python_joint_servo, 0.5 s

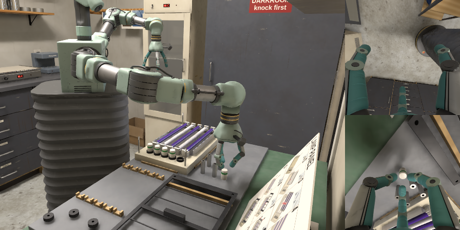R joints 85 62 -93 73 -120 98 7, 518 -500 926, 0 0 -100, -90 43 0, 27, tips 0 -21 147, 18 11 146, -19 11 147. L joints -21 126 24 113 -87 92 -84, 394 376 1141, 0 0 -100, 0 -100 0, 142, tips 0 82 147, 71 -41 147, -71 -41 147. Torso joints 401. Base. Camera 173 -1279 1359, 19 93 -30, 98 -19 2
right.servo_j([1.477, 1.079, -1.626, 1.273, -2.094, 1.708, 0.115])
right.gripper.move(0.027)
right.move_thumb(0.000, -0.021, 0.147)
right.move_index(0.018, 0.011, 0.146)
right.move_middle(-0.019, 0.011, 0.147)
left.servo_j([-0.361, 2.196, 0.424, 1.965, -1.510, 1.609, -1.471])
left.gripper.move(0.142)
left.move_thumb(0.000, 0.082, 0.147)
left.move_index(0.071, -0.041, 0.147)
left.move_middle(-0.071, -0.041, 0.147)
torso.move(0.401)
base.move(0.000, 0.000, 0.000)

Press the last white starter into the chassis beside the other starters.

right.servo_j([1.438, 1.076, -1.616, 1.269, -2.089, 1.665, 0.134])
right.move_index(0.018, 0.010, 0.146)
left.servo_j([-0.362, 2.197, 0.425, 1.964, -1.510, 1.609, -1.471])
